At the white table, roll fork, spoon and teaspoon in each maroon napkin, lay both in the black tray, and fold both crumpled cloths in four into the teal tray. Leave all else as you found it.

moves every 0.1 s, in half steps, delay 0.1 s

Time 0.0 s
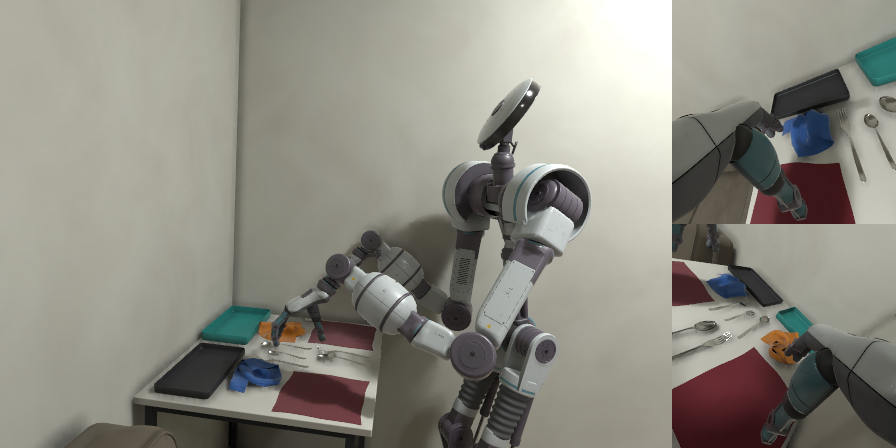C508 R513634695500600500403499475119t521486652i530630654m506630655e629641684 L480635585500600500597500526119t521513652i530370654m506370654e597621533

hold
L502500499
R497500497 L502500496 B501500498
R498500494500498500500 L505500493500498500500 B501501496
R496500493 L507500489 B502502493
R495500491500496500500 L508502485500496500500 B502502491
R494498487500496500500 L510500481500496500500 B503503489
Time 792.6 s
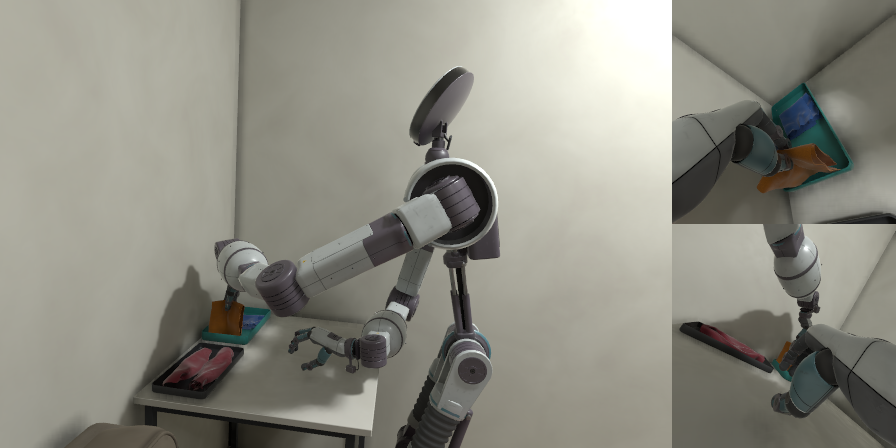C508 R480658599435570531438428531044t521526654i530590655m506590655e574635682 L408637660481598498501498400000t522452655i534435656m506437655e471584537

L499502496
L500502497
hold
hold
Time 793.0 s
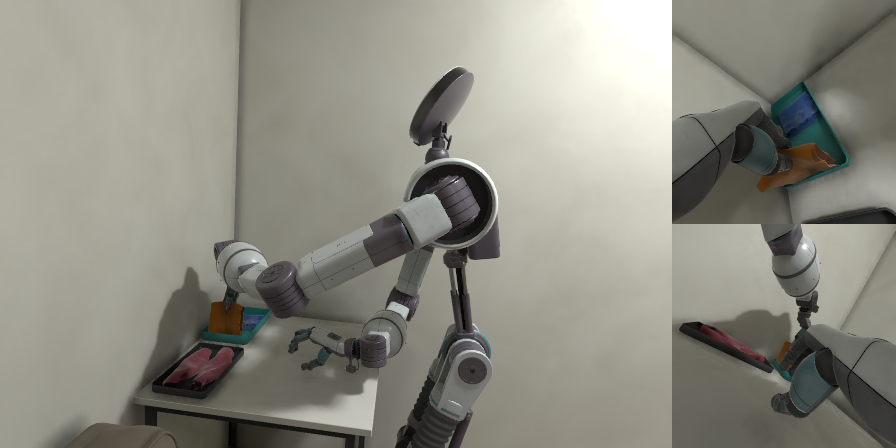C508 R480658600435570531438428531044t521526654i530590655m506590655e574635682 L408637659481598498501498400000t522452655i534435656m506437655e472584536

hold
hold
hold
hold
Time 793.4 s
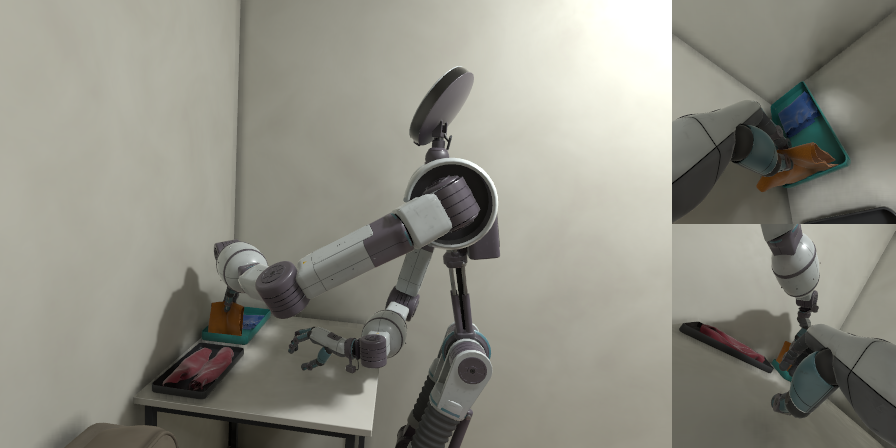C508 R480658600435570531438428531044t521526654i530590655m506590655e574635682 L408637659481598498501498400000t522452655i534435656m506437655e472584536

L498500501
L500506503497500500500
L500514506494500500500
L501520510492500499500
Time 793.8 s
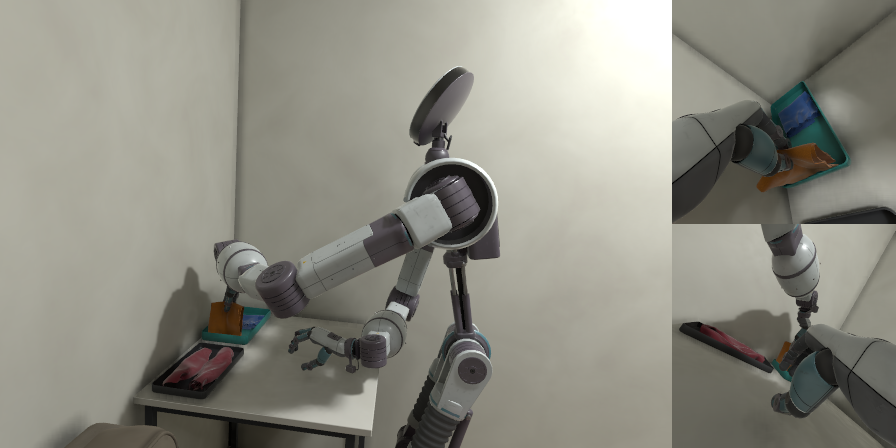C508 R480658599435570532438428531044t521526654i530590655m506590655e574635682 L408638659481598496501496400000t522452655i534435656m506437655e471584538

L499522514489500499500
L500522518489500499500
L501522520492500499500
L504522523492500499500
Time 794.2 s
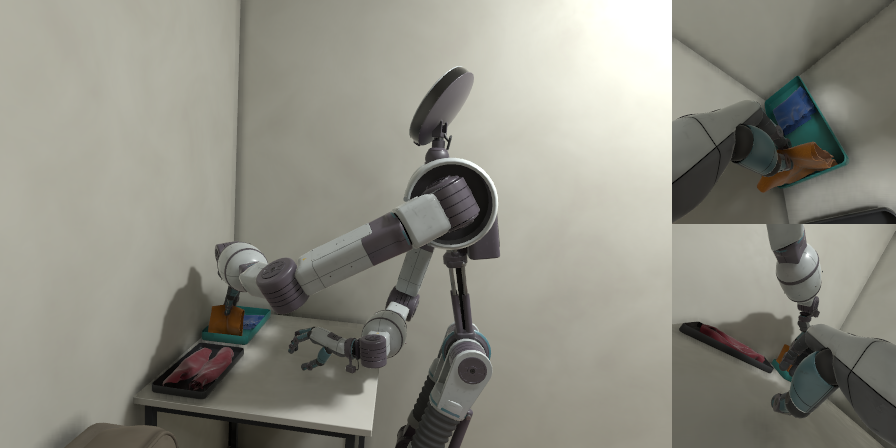C508 R480658600435570532438428531044t521526654i530590655m506590655e574635682 L407642662482598489501489401000t522452655i534435656m506437655e471583545

L502522524492500499500
L503522529
L503528531497500497500
L504530536497500497500
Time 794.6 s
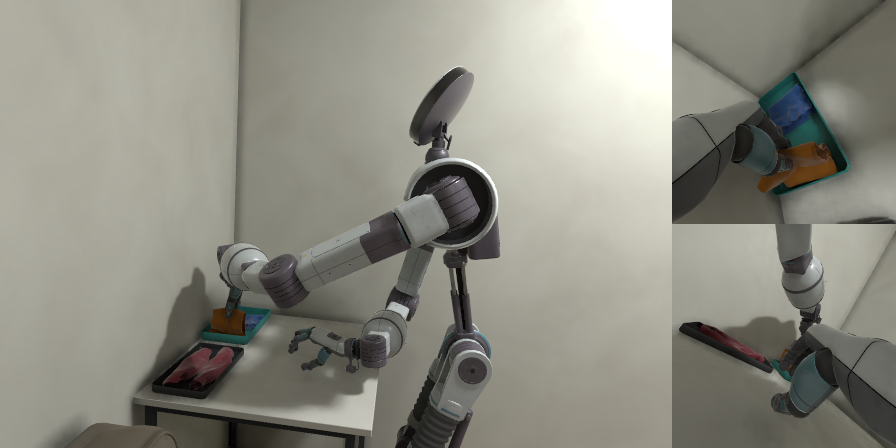C508 R480658599436570532438428531044t521526654i530590655m506590655e574635682 L408648668483597485500485401000t522452655i534435656m506437655e472582554

L503530537496500495500
L504528536
L504526533497500497500
L505526530497500497500
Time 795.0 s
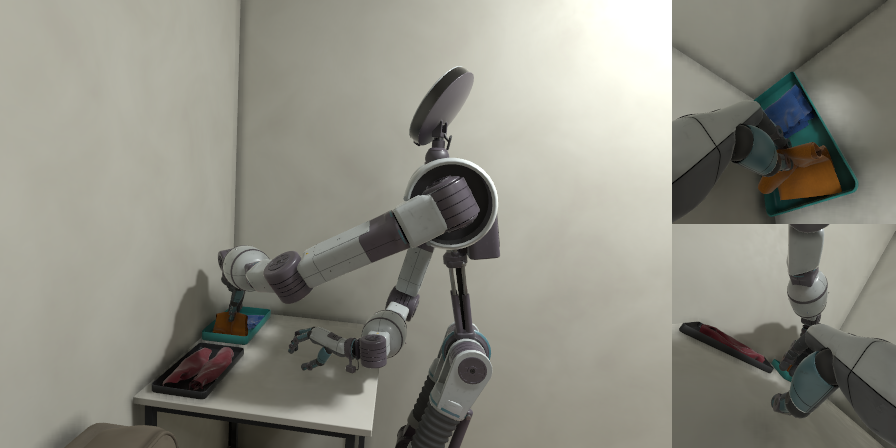C508 R480658600436570532438428531044t521526654i530590655m506590655e574635682 L409654675486598483500483402000t522452655i534435656m506437655e474582565

L502524527497502497500e503484547
L503522521497502497500e500480537
L500518516499500498500e499484527
L501516510e500492516
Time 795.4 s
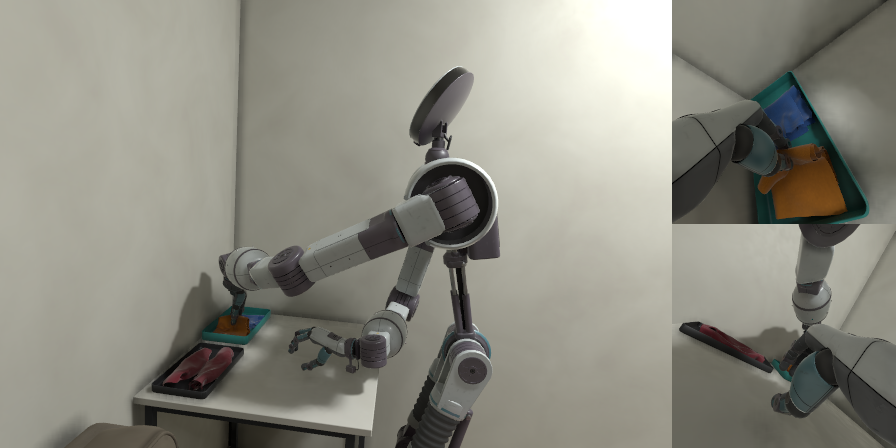C508 R480658600435570532438428531044t521526654i530590655m506590655e574635682 L409658680488598481499481402000t522452655i534435656m506437655e474579574

L501510507e499492508
L500504503
hold
hold
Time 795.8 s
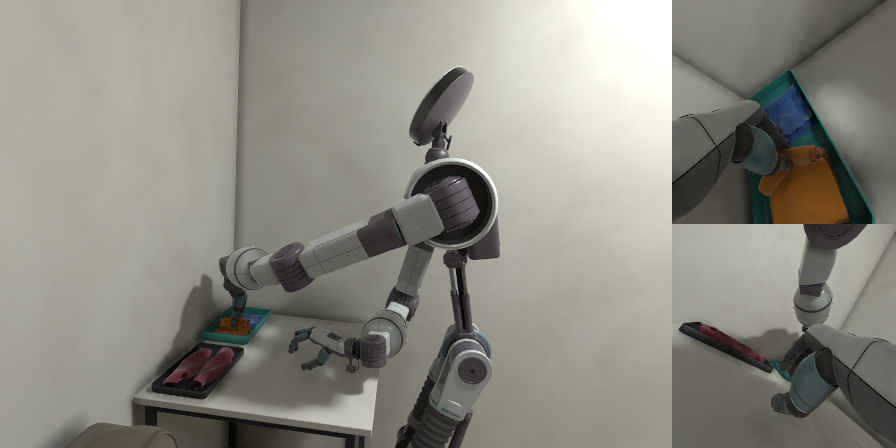C508 R480658599435570531438428531044t521526654i530590655m506590655e574635682 L410660681488598481499481402000t522452655i534435656m506437655e474578575

hold
hold
hold
L501500504
L501500507e497488508
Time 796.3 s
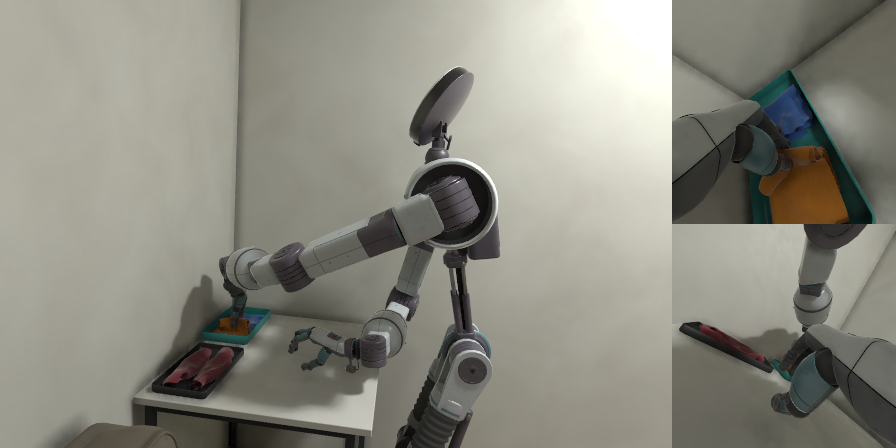C508 R480658599435570531438428531044t521526654i530590655m506590655e574635682 L410660681488598481499481402000t522452655i534435656m506437655e474578575

L501500510e495484510
L501498510e496484511
L502502512e498488513
L501498510e496488511
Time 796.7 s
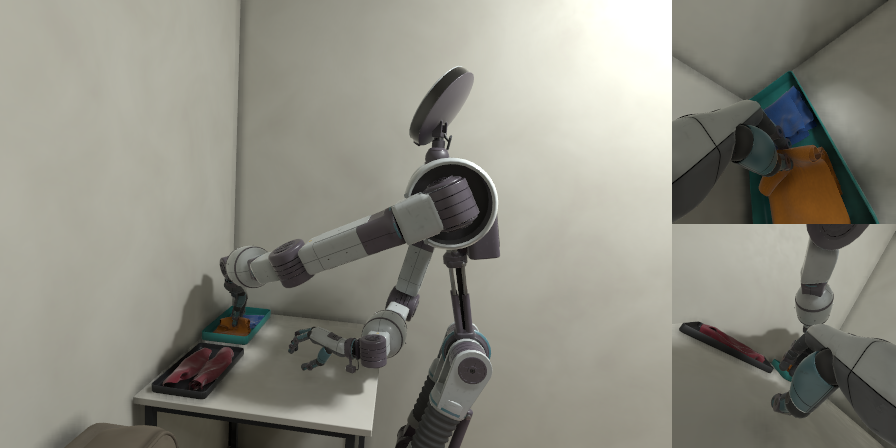C508 R480658599435570532438428531044t521526654i530590655m506590655e574635682 L410660683488598481499481402000t522452655i534435656m506437655e474575577

L500500506
hold
hold
hold
hold
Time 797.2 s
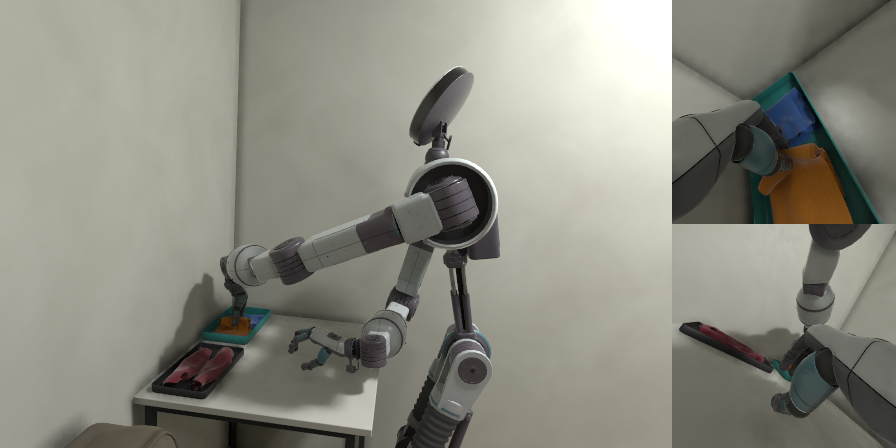C508 R480658599435570531438428531044t521526654i530590655m506590655e574635682 L410660684488598481499481402000t522452655i534435656m506437655e473574578

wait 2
L500500503503500500500t501474490i495517493m500506496
L500502506504500499500t500483494i495511496m500504498
L500502506507498499500t499496498i497500499m500497500
L501500507510498499500t500497499i498501499m500498500e497502487
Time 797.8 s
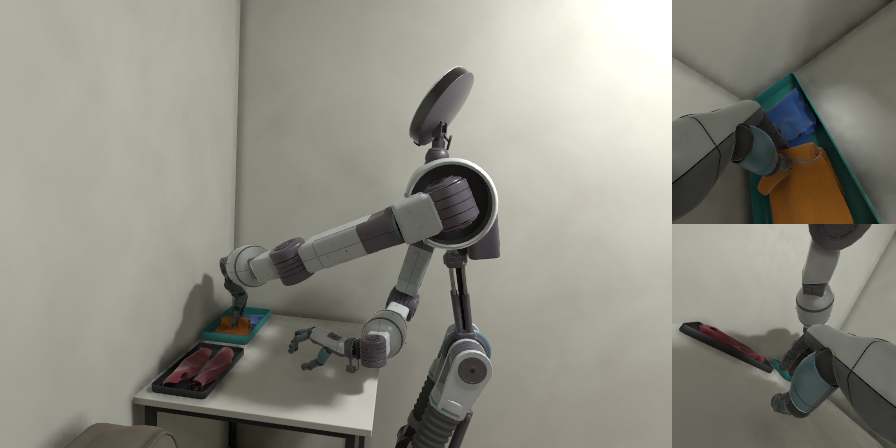C508 R480658600435570531438428531044t521526654i530590655m506590655e574635682 L410661685489598485500485401000t521452654i531433656m506435655e474575578

L500500506513498497500t500500499i499497499m500495500
L500500506514500498500t501498499i499501498m500498500e496502483
L501504504516500497500t501501499i499498498m500495500
L498500504517498499500t501500499i499500498m500499500e492506475
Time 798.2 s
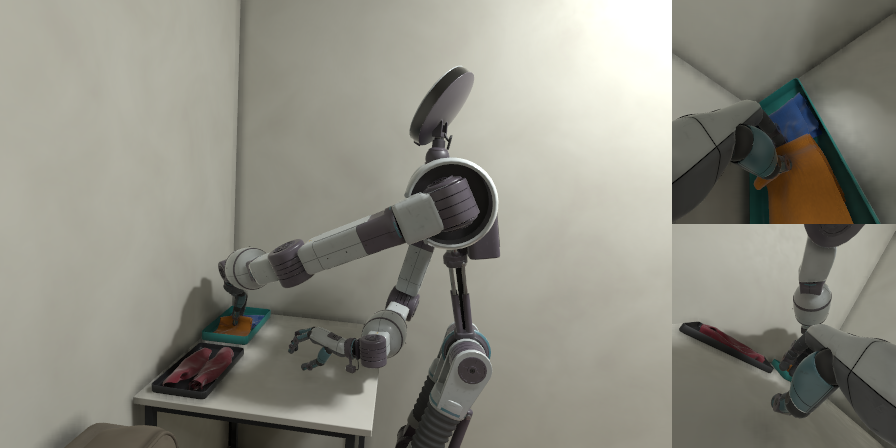C508 R480658600436570531438428531044t521526654i530590655m506590655e574634682 L410661686490599494500493400000t521452653i530431655m506432655e473576574

L498498504517498496500t501504499i499496499m500496500
L500498506516498497500i500497499m500499500e496508477
L500500506517498499500t501507500i500494500m500495500
L498500504517498499500t500504501i501497501m500497500
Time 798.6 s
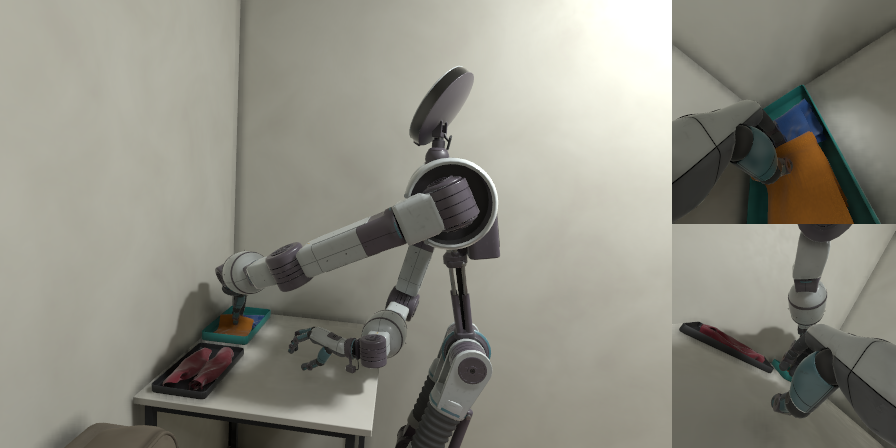C508 R480658599436570531438428531044t521526654i530590655m506590655e574635682 L410661688492600505501505400008t522456653i529428653m506429655e472578570

L500496506517498496500t500505501i501495502m500494500
L500496503516498497500i501498501m500497500
L500498503514498498500t500505500i500495500m500494500
L498500501512498498500t500508500i500493500m500492500
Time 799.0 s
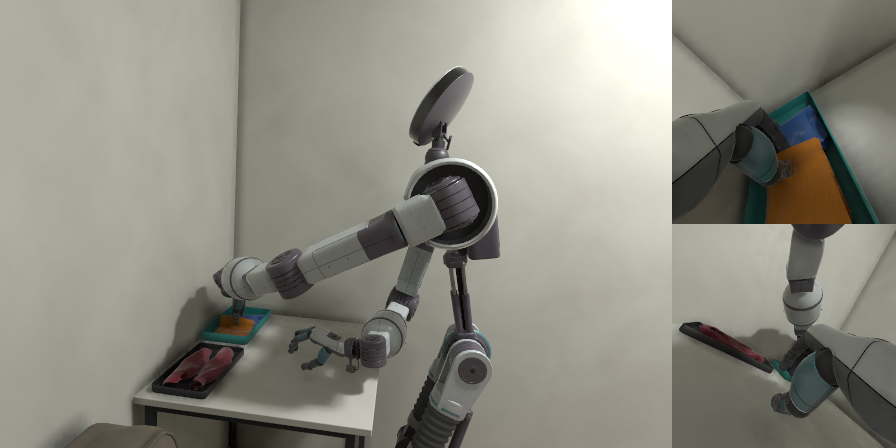C508 R480658600435570531438428531044t521526654i530590655m506590655e574635682 L409660689493598516503516401018t521461653i530423654m506423655e474582566

L500500503510500499500t500510500i500490500m500490500
L499500498507500499500t500511500i500489500m500489500
L502500499504500499500t500512500i500489500m500489500
Lt500510500i500490500m500490500
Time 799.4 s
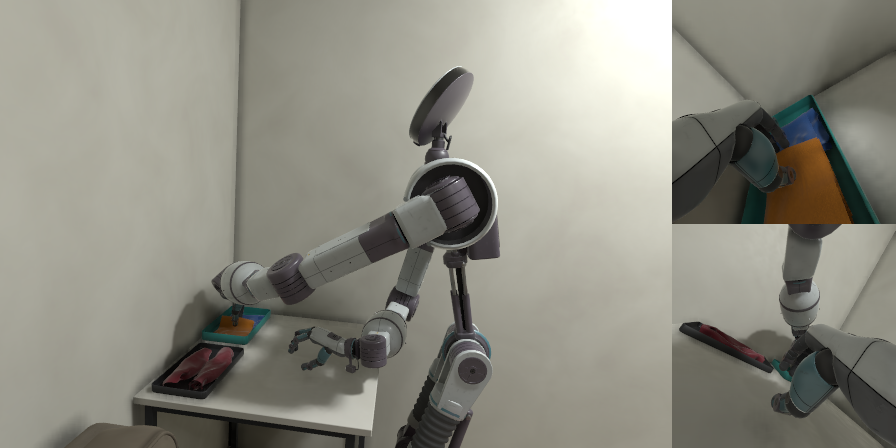C508 R480658600435570531438428531044t521526654i530590655m506590655e574635682 L409660689494598521503522402043t521473653i530410654m506410655e475584564

Li500494500m500494500
hold
hold
L498500501503500500500
L498498501506500500500
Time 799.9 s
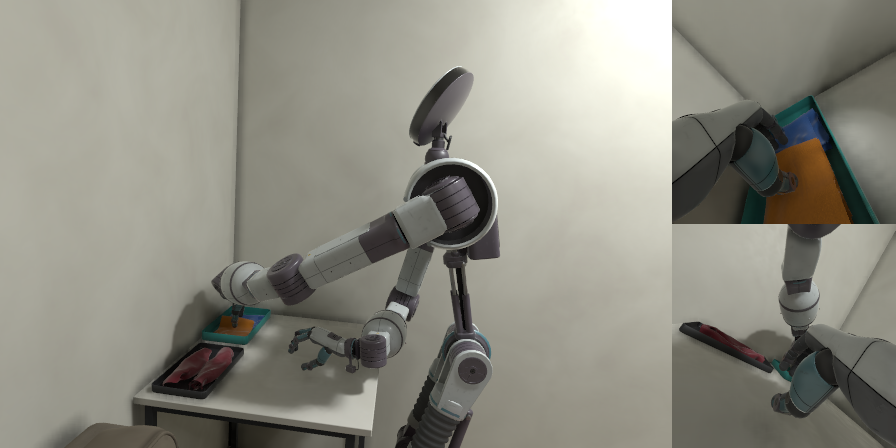C508 R480658600435570531438428531044t521526654i530590655m506590655e574635682 L409660689494597522503522402055t521479653i530405655m506404655e475585564

L498498501507498499500t500504500i500496500m500496500
L497498500507498499500t500501500i500499500m500499500
L497498500509498498500t500503500i500497500m500497500
L500500500510500499500t500501500i500499500m500500499
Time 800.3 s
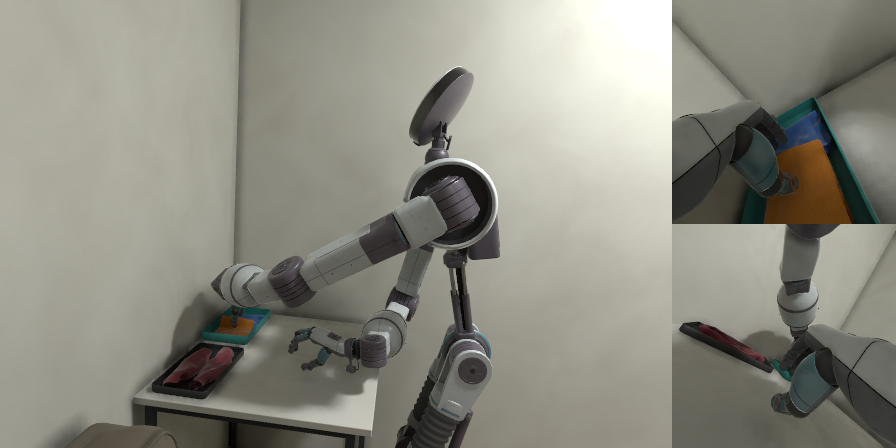C508 R480658599435570531438428531044t521526654i530590655m506590655e574635682 L409659690494596526504527404059t521481653i530403655m506402655e476587563

L500502500508500501500t500504500i500496500m500496500
L500500500508498501500t500501500i500499500m500499500
L500498500507498499500t500504500i500496500m500496500
L500502500504500499500t500501500i500499500m500499500
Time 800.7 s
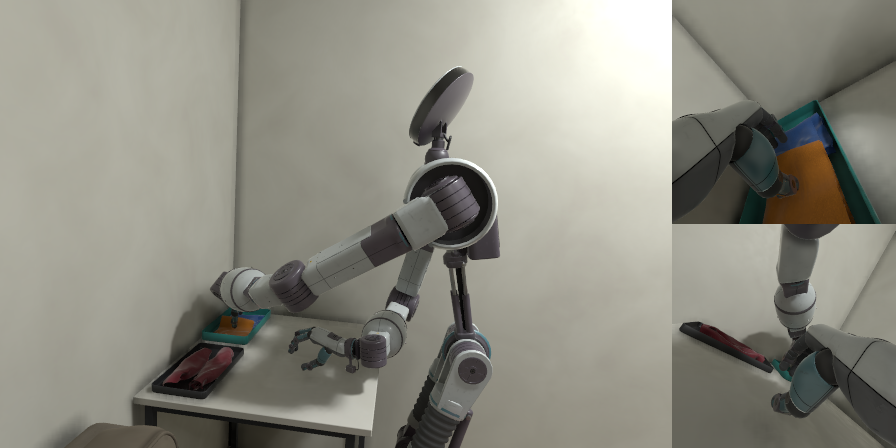C508 R480658600435570531438428531044t521526654i530590655m506590655e574635682 L409659690494594533505533406064t521484653i530400655m506400654e478590562

L500504500t500505500i500496500m500496500
L501506502t500501500i500499500m500499500
L501508502t500504500i500496500m500496500
L500508500t500501500i500499500m500499500
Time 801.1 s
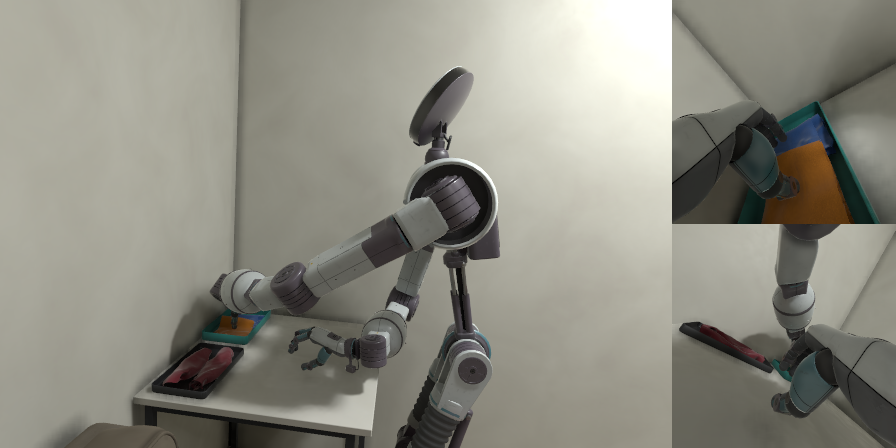C508 R480658600435570531438428531044t521526654i530590655m506590655e574635682 L409660690495594534505534406070t521487653i530397655m506397654e478590562

L500508500t500505500i500496500m500496500
Li500496500m500496500
L500504500
Lt501503500
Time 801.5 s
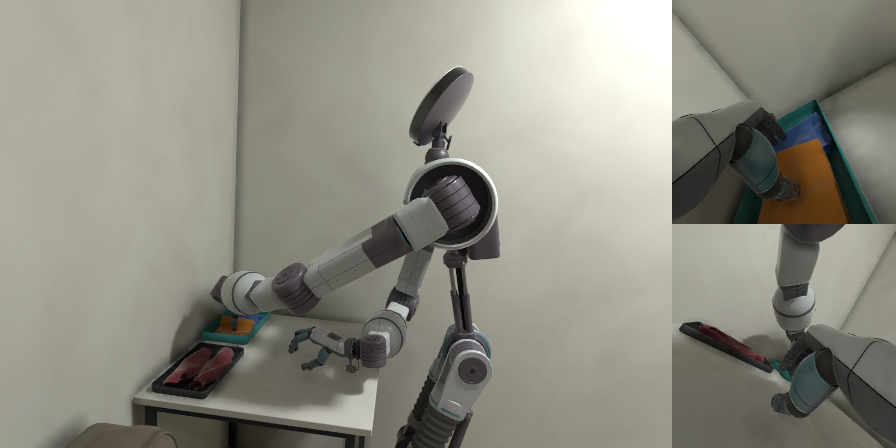C508 R480658600435570531438428531044t521526654i530590655m506590655e574635682 L409661690495594534505534406077t521490654i530393655m506393654e479591563

Lt501503500
hold
Lt501504499
hold
Lt500504499
L500504500t500504500
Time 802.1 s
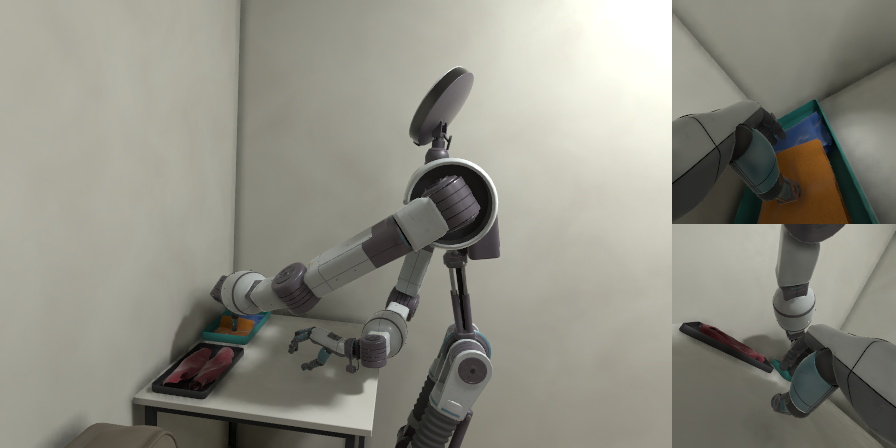C508 R480658599436570531438428531044t521526654i530590655m506590655e574635682 L409661690495594533505534406080t521491653i530392655m506392654e479591563

hold
L500504500t500504500
L501504502
L502504506503500500500
L502504509t501504500
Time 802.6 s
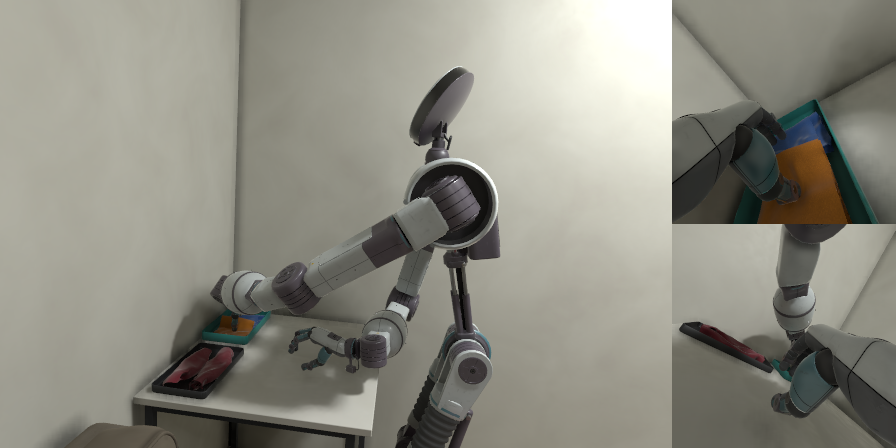C508 R480658599435570531438428531044t521526654i530590655m506590655e574635682 L409661691495594533505534406081t521493653i530392655m506392654e479590564

L502504512
L502506514t501502501
L503506513
L503506510t502498501
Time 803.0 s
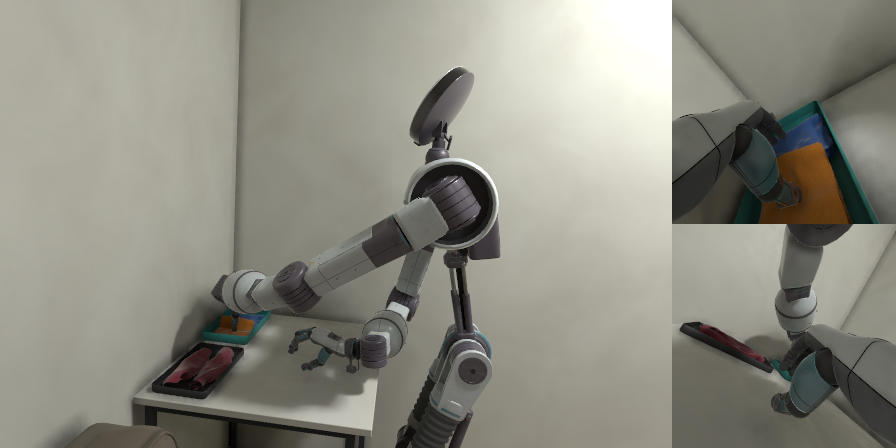C508 R480658599435570532438428531044t521526654i530590655m506590655e574635682 L409661693495594533505533406087t520499653i530392655m506392654e479590566

L504508507t502495501
L502508506t503494501
Lt503492501
Lt503491501
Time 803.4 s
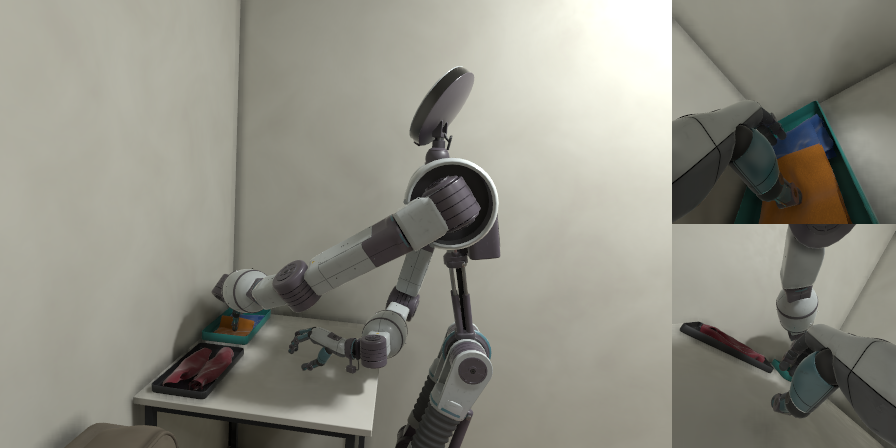C508 R480658599435570532438428531044t521526654i530590655m506590655e574635682 L409661693494594533505533406086t520498653i530392655m506392654e479589566

Lt503491500
Lt503491500
Lt503493500
hold
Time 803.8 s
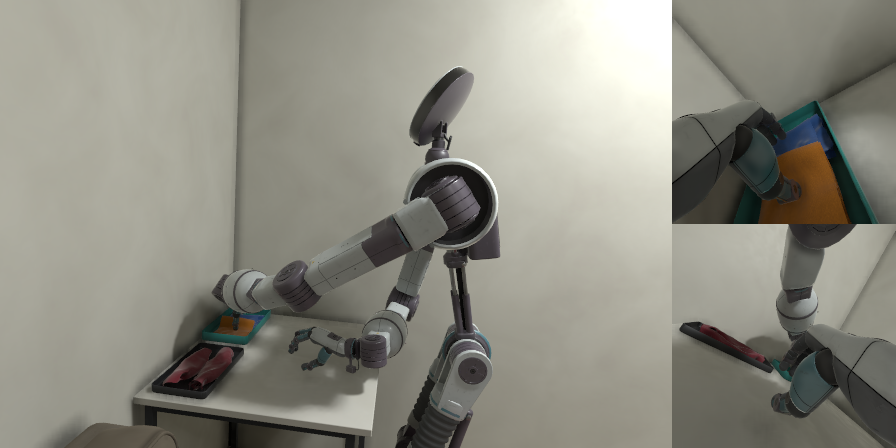C508 R480658599435570532438428531044t521526654i530590655m506590655e574635682 L409661693495594533505533406079t522490653i530392655m506392654e479590567

Lt502497500
hold
Lt501500500
hold
Lt500501500
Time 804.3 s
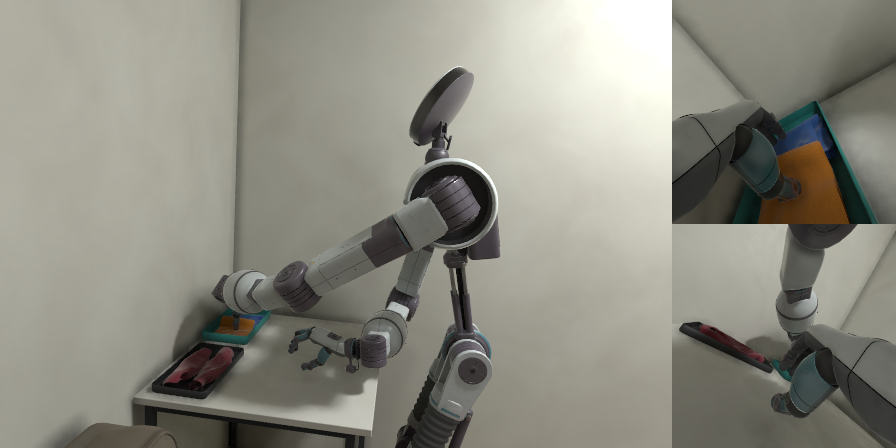C508 R480658600435570532438428531044t521526654i530590655m506590655e574635682 L410661694494594534505534406078t522490653i530392655m506392654e479590567

L501502502t500502500
hold
Lt500503500
L501500502t499503500
Lt499503500
Lt499503500
L500500503t499503500
L501500504t499504500
L501500507
L502502509
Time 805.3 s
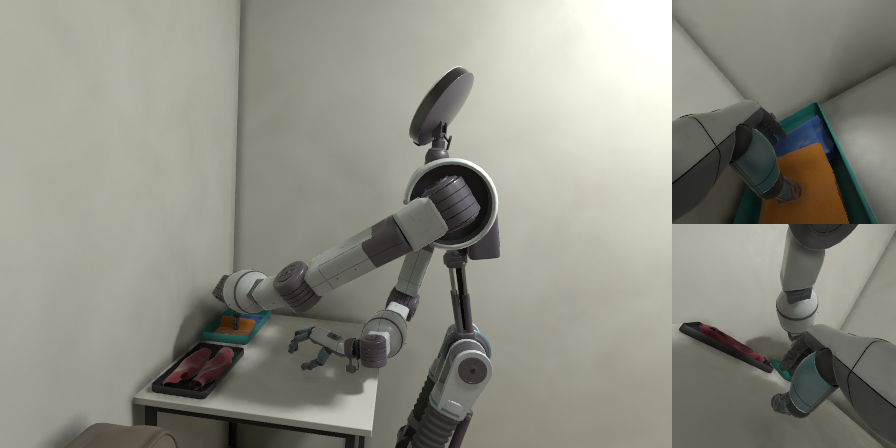C508 R480658600435570531438428531044t521526654i530590655m506590655e574635682 L410661694495594534505534406081t521493653i530392655m506392654e479590567

L502502509
L501502507e498492507
Lt500499500
Lt501497500
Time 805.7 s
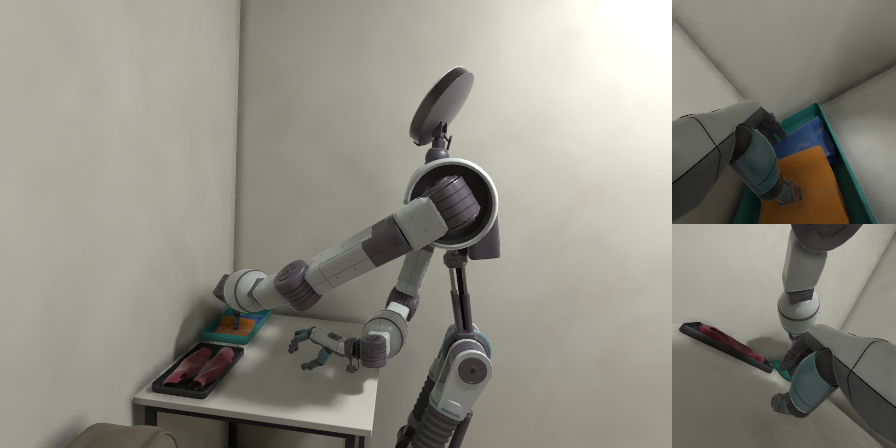C508 R480658599435570532438428531044t521526654i530590655m506590655e574635682 L410661696494594534505534406084t521496653i530392655m506392654e479589568

hold
L501502502t501496500
hold
hold
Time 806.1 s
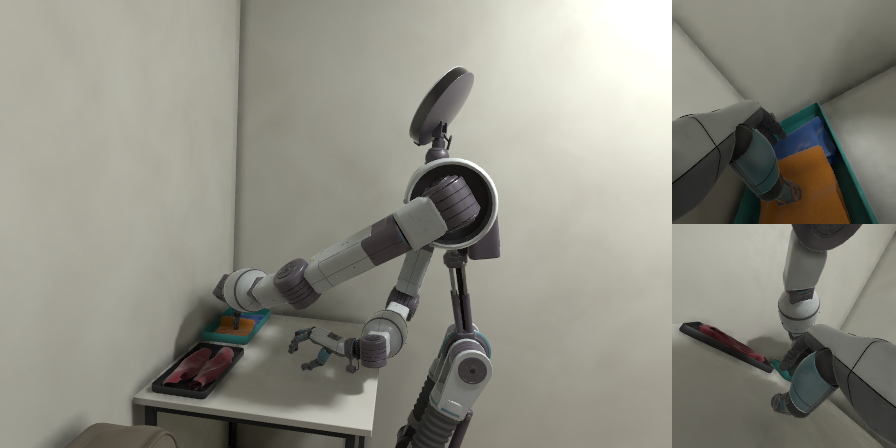C508 R480658599435570531438428531044t521526654i530590655m506590655e574635682 L410661696495594534505534406082t521494653i530392655m506392654e479589569

Lt501498500
Lt501498501
L500500500t501498501
L500494500
L500488500500500500500
L500480497
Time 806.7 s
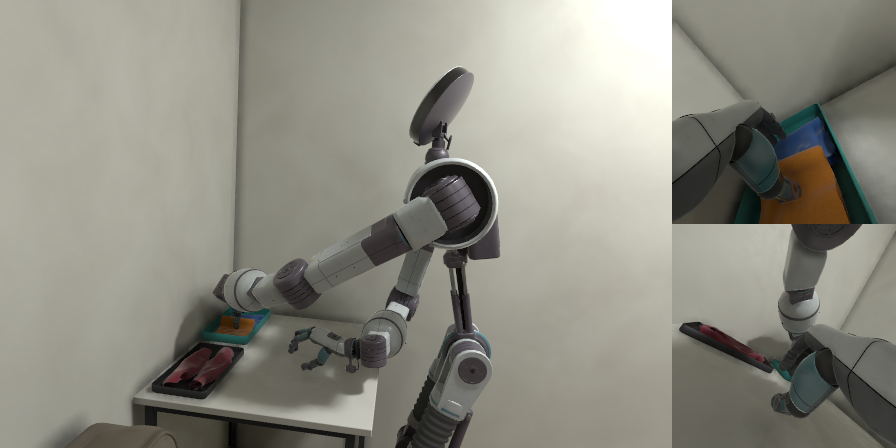C508 R480658600435570531438428531044t521526654i530590655m506590655e574635682 L410660696495594534505534406079t522491654i530392655m506392654e478588568

L499472496t500501499
L499466493497498500500
L501460489494498500500
L509454482492498499500
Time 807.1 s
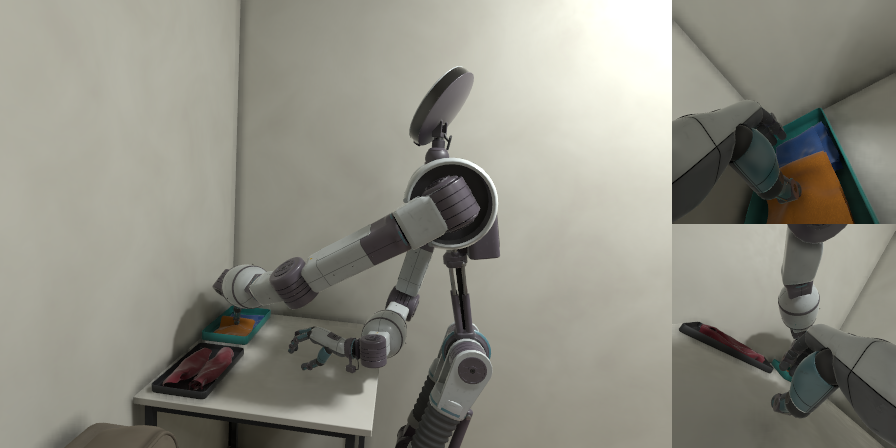C508 R480658600435570531438428531044t521526654i530590655m506590655e574635682 L410654695494594533506533406080t522492653i530392655m506392654e475585562

L515450471490496498500
L520444468489496499500
L520442465490496498500
L521444466492496497500
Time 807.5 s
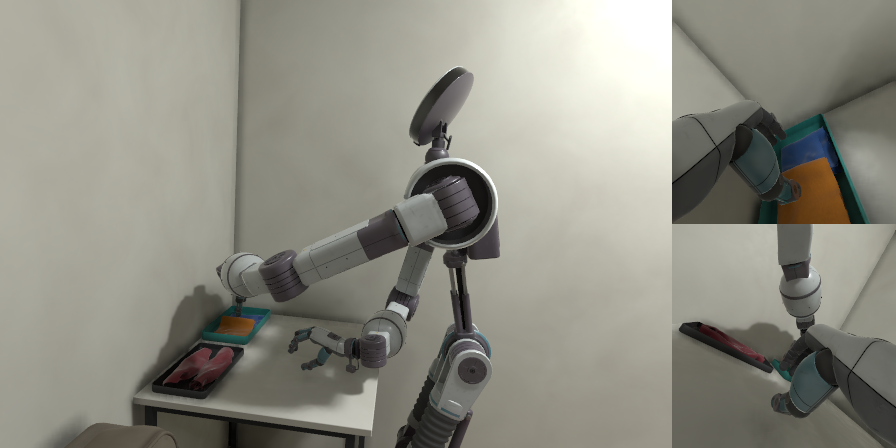C508 R480658599435570531438428531044t521526654i530590655m506590655e574635682 L413643689493596526508526404080t522492653i530392655m506392654e467575550

L522448468493494495500
L524446472493494495500
L524446472493494495500
L524450472493496495500
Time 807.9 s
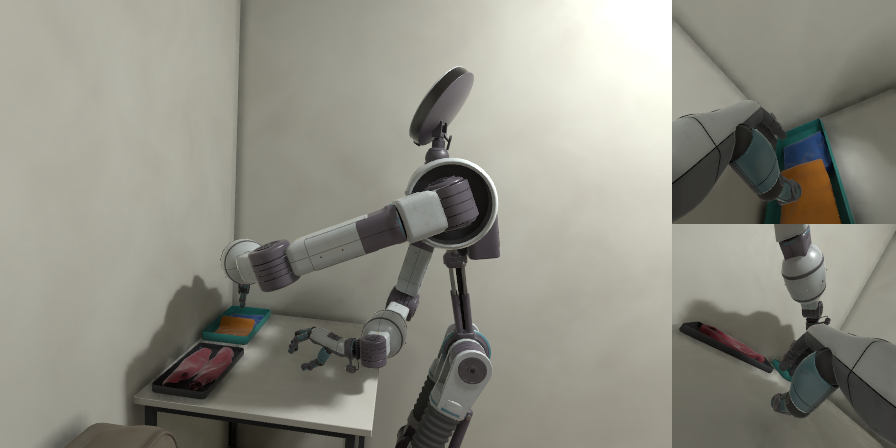C508 R480658600435570531438428531044t521526654i530590655m506590655e574635682 L418632682495598521513522403080t522492653i530392655m506392654e463566540

L523458475495496497500
L517466480496496495500
L512474487
hold
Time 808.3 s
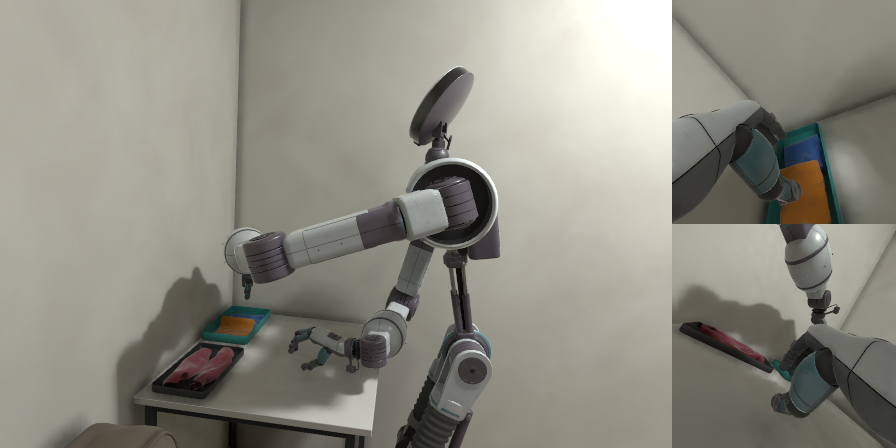C508 R480658599435570531438428531044t521526654i530590655m506590655e574635682 L423624677497598518517518403080t522492653i530392655m506392654e461562534

L502496499
hold
hold
L492510506496500501500t500499500i500501500m500501500
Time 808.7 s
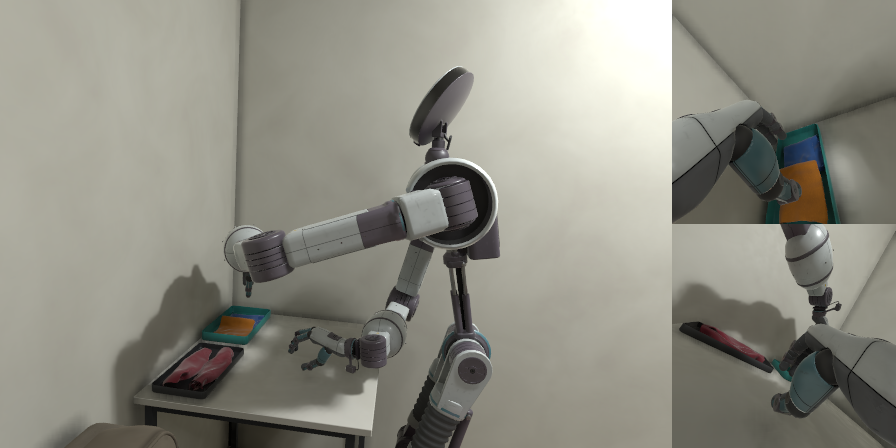C508 R480658600435570531438428531044t521526654i530590655m506590655e574635682 L423623677497598518517518403080t522492653i530392655m506392654e461561534

L488524513491500502500t500498500i500502500m500502500
L481538521487500503500t500496500m500501500
L477544525484500506500t500492500i499504500m500502500
L474546528482502507500t499497500m500503500e500492568
